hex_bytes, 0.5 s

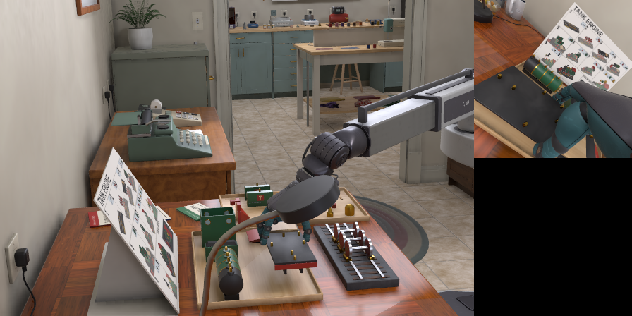R 93 576 1377, 0 100 0, -99 0 -11, 86, tips 15 -3 123, 24 99 121, 7 98 123, -8 29 65, -17 31 56. Base. Camera 659, -1 26 96, 100 3 0

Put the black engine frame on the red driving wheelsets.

69D34C5AF7E881981A3BE800800800800800800800800800800800800800800800800800800
